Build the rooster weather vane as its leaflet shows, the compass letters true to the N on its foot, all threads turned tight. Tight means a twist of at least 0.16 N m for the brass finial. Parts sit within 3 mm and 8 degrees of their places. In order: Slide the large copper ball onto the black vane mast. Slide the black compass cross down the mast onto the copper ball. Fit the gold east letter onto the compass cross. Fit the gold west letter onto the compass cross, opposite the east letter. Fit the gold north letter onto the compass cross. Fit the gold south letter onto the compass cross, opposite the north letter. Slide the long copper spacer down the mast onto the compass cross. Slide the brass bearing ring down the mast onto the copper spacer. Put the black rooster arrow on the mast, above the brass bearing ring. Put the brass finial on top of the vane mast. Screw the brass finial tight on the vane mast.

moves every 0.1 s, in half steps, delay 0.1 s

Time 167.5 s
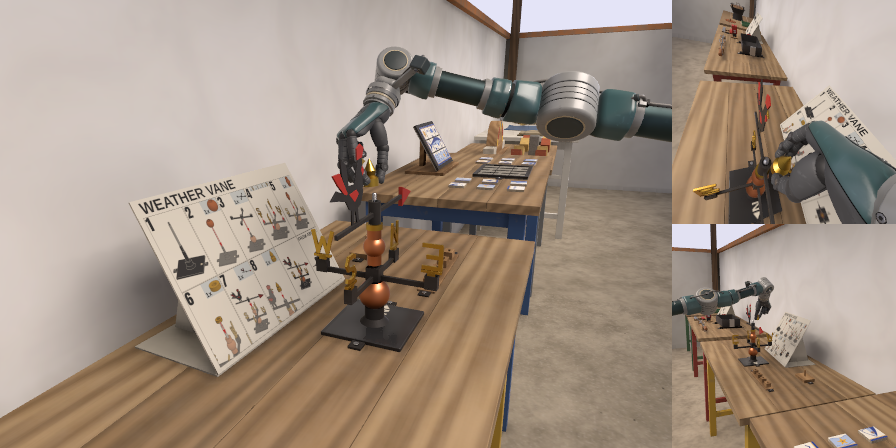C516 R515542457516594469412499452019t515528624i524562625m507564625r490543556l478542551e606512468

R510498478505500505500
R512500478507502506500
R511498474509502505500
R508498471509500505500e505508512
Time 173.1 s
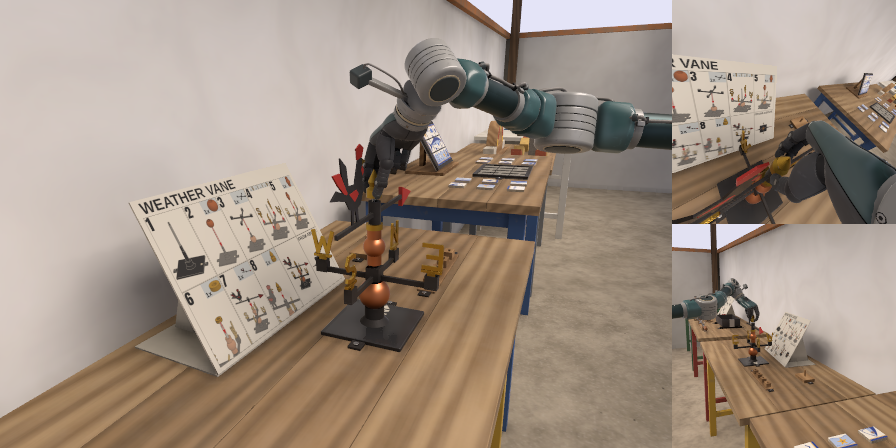C516 R517545451480598495478501597022t516527624i524563626m506564625r490543556l478542551e604519464

R502502501501406498500t500498500i500501500m500502500
R500502500501394498500t500497500i500502500m500503500e537522589
R498502499499390498500t500494500i499509500m500508500r500499502l500499503
R499500498501390498500t500496500i499510499r500498506
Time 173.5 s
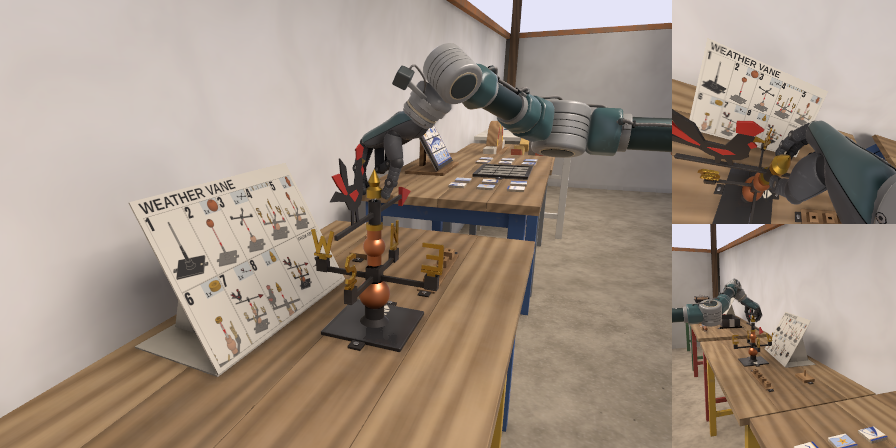C516 R517545451488598483420501560027t516524624i524566626m506566625r490543556l478542551e610523483

R499500498500394500500i499507499r500499505l501498506e513512527
R496498499500400500500i500502500m500502500r500499503l501499503
R496496499500408500500i500499500r500500502
R497498497498416499500r500500502l500500502
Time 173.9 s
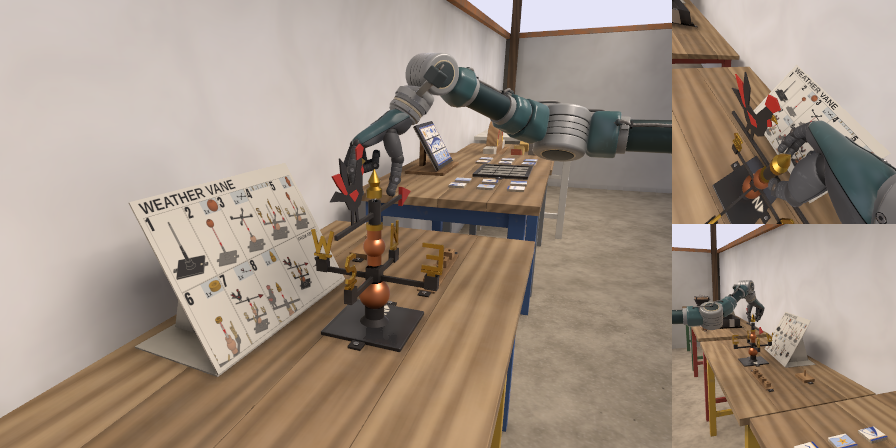C516 R517545452503598479401500488038t516520624i523574625m506573625r490541561l479540556e614525489

R499496498500436500500r500500503e479474450
R503498497499468502500
Rr500500502l500500502
hold
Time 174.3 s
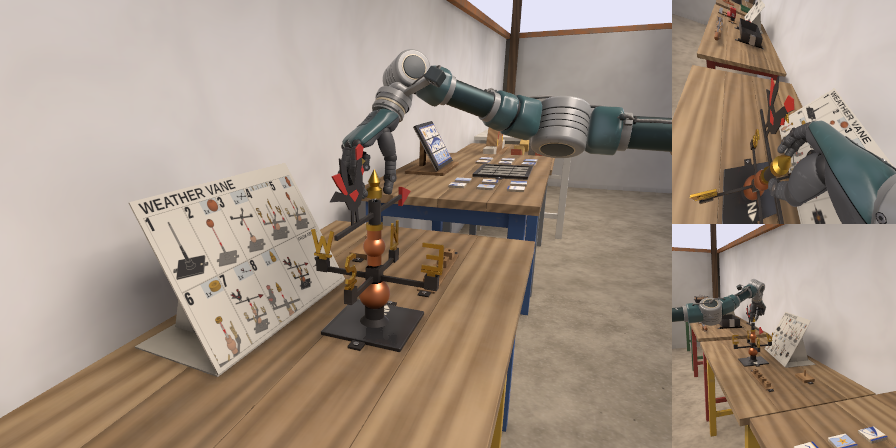C516 R516545451510597480412499452038t516520624i523573625m506573625r490541564l478540558e610522481

Rr500499501
Rr500499501l501500501
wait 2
R501498496502504501500t499503500i500498500m500497500
R502498494502512501500t499509500i500493500m500492500
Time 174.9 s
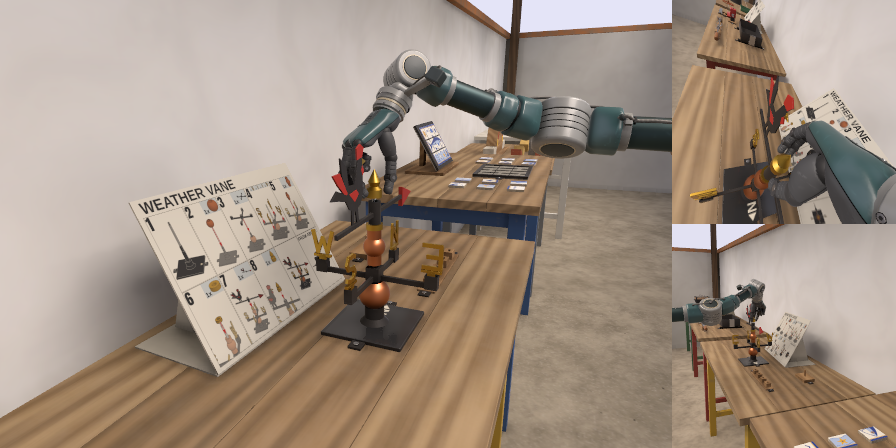C516 R516545452509598480412499453038t516520624i523573625m506573625r490540566l479539560e610522481

R504498495500532500500t500512500i500489500m500488500
R505500497500554500500t500511500i500489500m500490500
R507502498500574500500t500499500i500496500m500495500
R505502497500586500500t501504499i500499500m500498499e516492525
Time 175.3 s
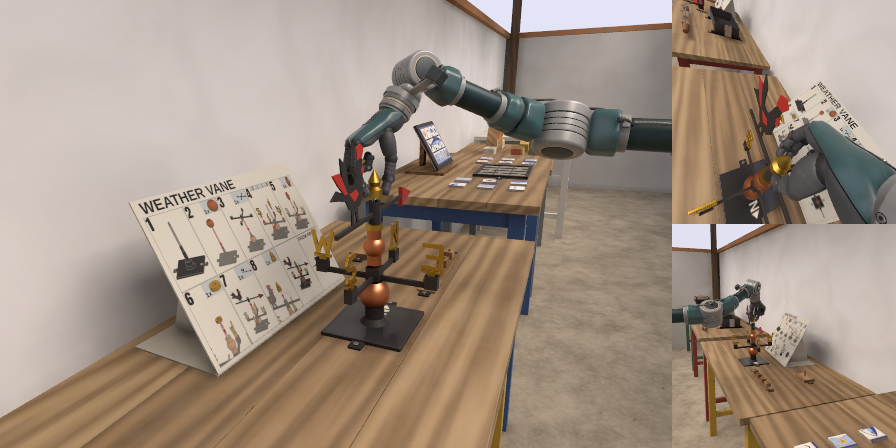C516 R516545452505598479403500474022t514528625i524565626m506564626r490540566l479539560e612524486

R505502497499590502500t502510497i499497498m500495497r500500498l500500498
R507500498499592502500t503518495i499494498m500492496r500500497
R505498497498594501500t503518494i499492497l501500497
R503496497499592502500i499491498m499491497r500500497
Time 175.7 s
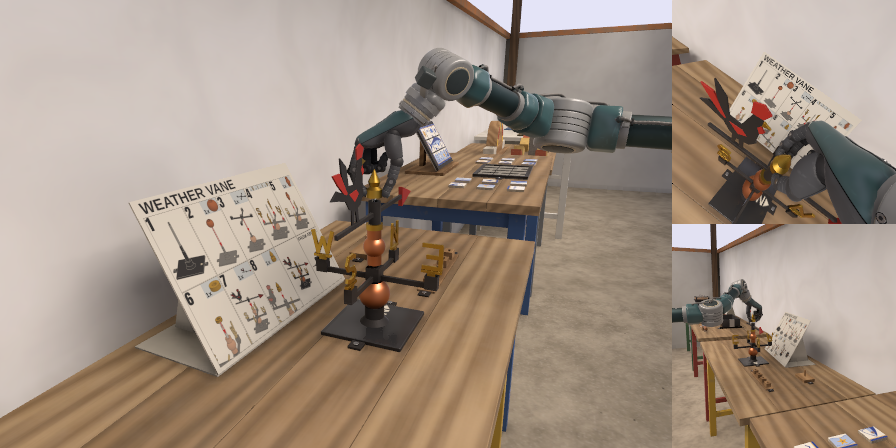C516 R517545451492598480408500538020t515529624i524565625m506564625r490540564l479539558e614522489

R501494496499592502500t502517495r500500497l501500498e469474431
R501492496499592502500l500500498
R501492496499582502500r500500497l500500498
R503492497499566502500
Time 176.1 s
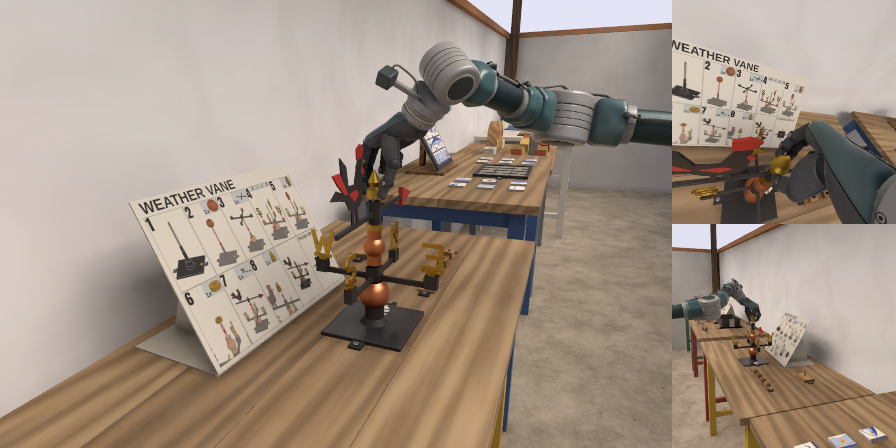C516 R517546451482598489452501588020t514528624i524563625m506563625r491540561l479540556e608517475

R502492499499538502500t504519495r500500497l500500498
R502492499500514500500
hold
R502494501r499501499l500501498
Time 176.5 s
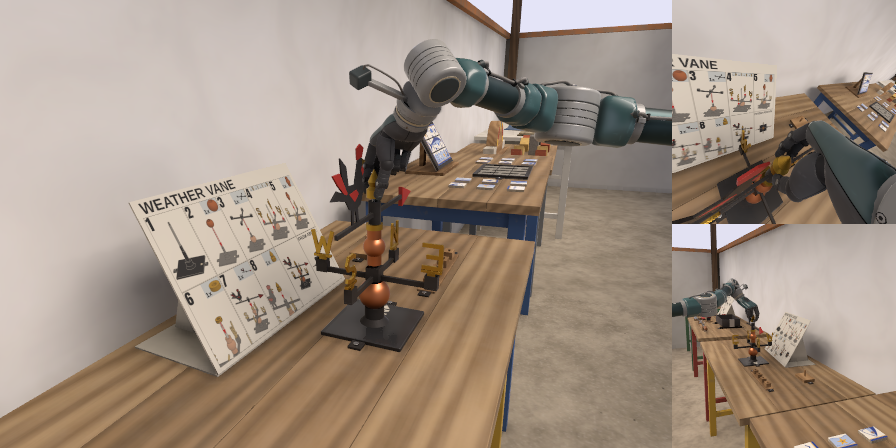C516 R517546451479598495482501598020t513528624i524563625m505563626r491540558l479540553e604516465

hold
hold
Rt505519494r500501499l500501499
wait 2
R502496499t502510498i499497499m500496498
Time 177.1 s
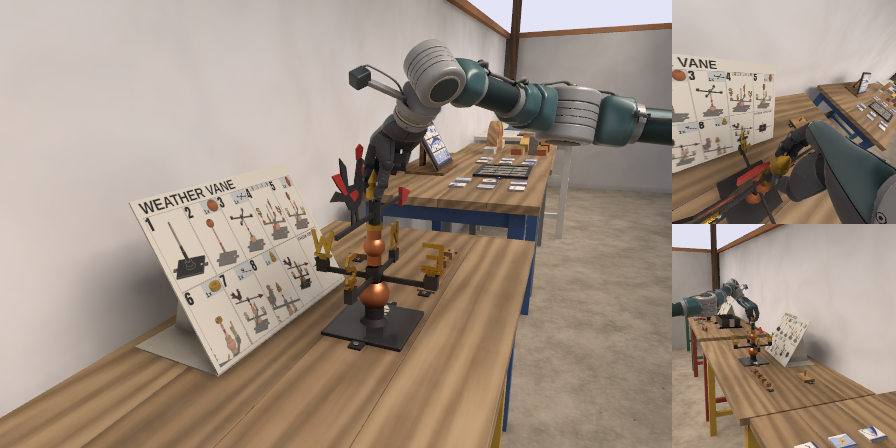C516 R517546451480598496482501598020t514528624i524563625m505563626r490541557l478541551e604516465

R503498497500492500500t499500500i500499500m500500501r500500501
R503498497500462500500t500499500i500501500m500501500l500499500
R501500498499432498500t500498500i500501500m500502500e526508578
R499502502499408498500t500498500i500502500m500502499
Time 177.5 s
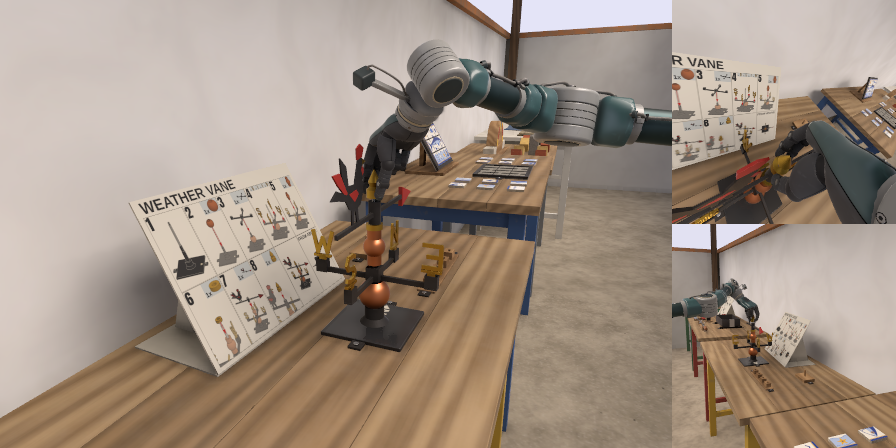C516 R517546451480598494471500596022t513527625i524564626m505564627r490541557l478541551e605517469

R500502500501396498500t500497500i500503500m500503500
R500502500501392498500t500493500i500508500m500508500r500500502l501499502
R499500498501394498500t501495500m501507500l501499505
R496498499501400498500r500499506l501499504
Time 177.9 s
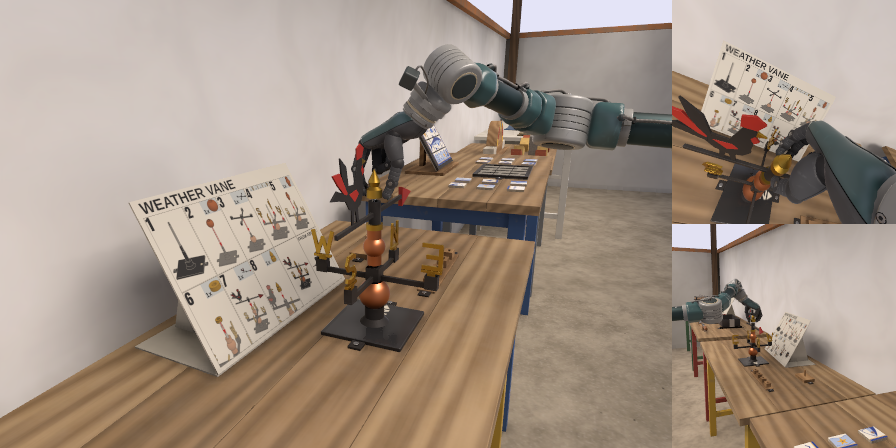C516 R517546451490598482414501552029t514523625i524568626m505568626r490541558l478540551e613521487

R496498499499404498500
R497498497498410499500r500500504l500501503
R499498498500414500500r500500502l500500503
R501496498500430500500r500500502l500500504e477472450
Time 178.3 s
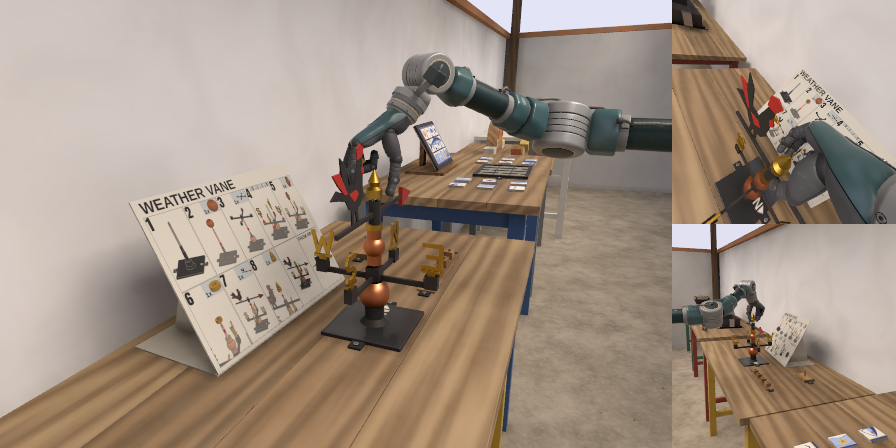C516 R516545451504598478401500483038t514520625i524573626m506573626r490540563l479539556e613524487

R501496496499462502500r500500502l500500502
Rl500500501
R504500499
hold
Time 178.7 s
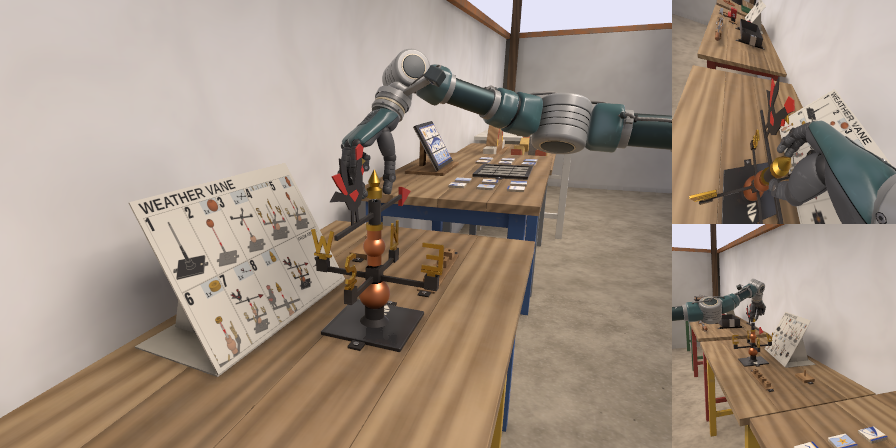C516 R516545451510598480412499452038t514520625i524573626m506573626r490540566l478539559e610520481

hold
hold
hold
R505500497500504500500t501506500i499495500m500495500
R505500497500512500500t501511500i499489500m500489500
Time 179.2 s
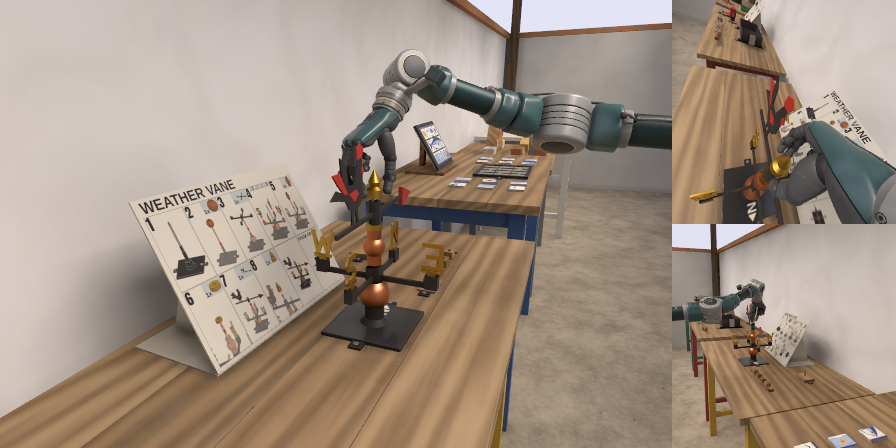C516 R516545451510598480412499453038t514520625i524573626m506573626r490540566l478539559e610520481

R504500499500532500500t500513500i500487500m500487500
R505500497500554500500t500504499i500497499m500497499
R507502498500574500500t501509497i499497498m500497497r500500498l501500499
R507502498500586500500t503515495i498495497m500494496r500500497l501500497
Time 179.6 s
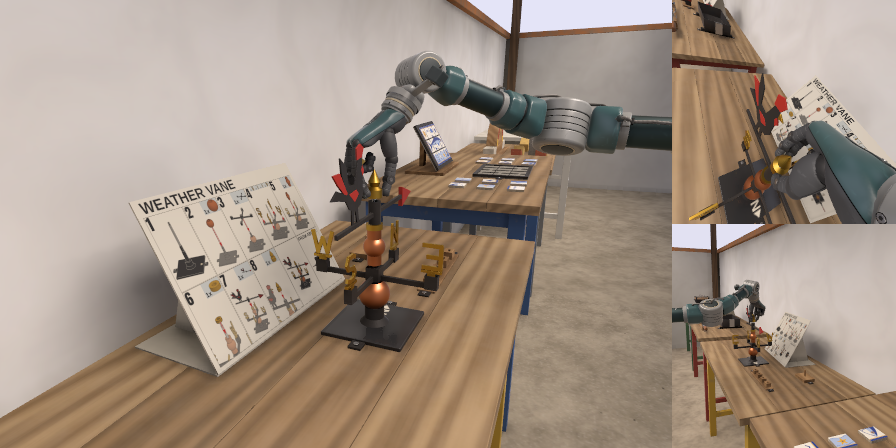C516 R517545451504598478402500481022t514528625i524565626m506566626r490540566l478539559e613522487

R505500495499592502500t503516495i499492498m499491497
R505500495499592502500i499491498r500500497
R505498495499592502500r500500497l501500498e482474466
R504498495499592502500m500492497l501501498
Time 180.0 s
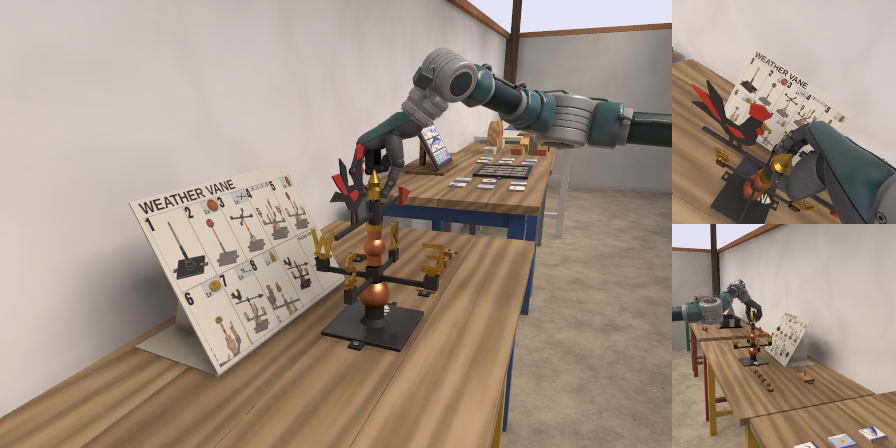C516 R517546451490598480411501546020t516530624i524565625m506565625r490540562l479539556e614520490

R504498495499592502500t501514496r500500497l500501498
R504496495499590502500t501509497i499494498m500495498l500500498
R504496495500582500500t501511497m500495498r500500497l500500498
R504496495500566500500l500500498e476484416
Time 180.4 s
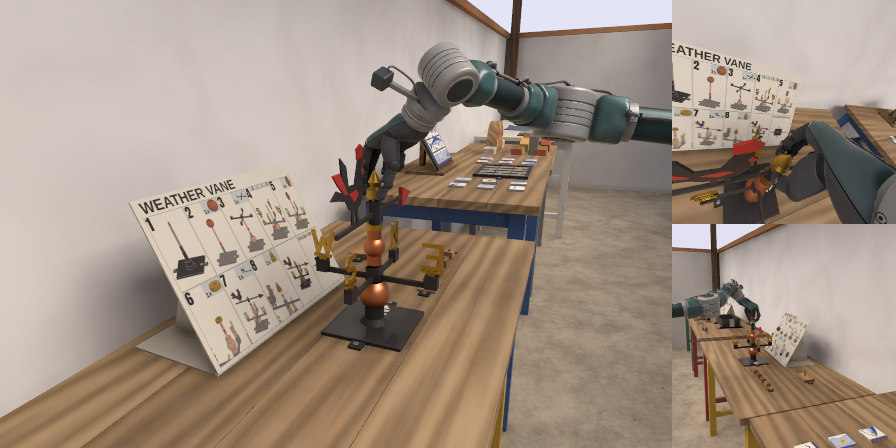C516 R517546450481598490459501591020t515529624i524565625m506565625r491540559l479540554e608516476

R505496497499538502500t501511497i499495499m500496498r499501498l500501498
hold
R504496499500502500500
Rt502511497i498494498m500495498r500501499l500501499
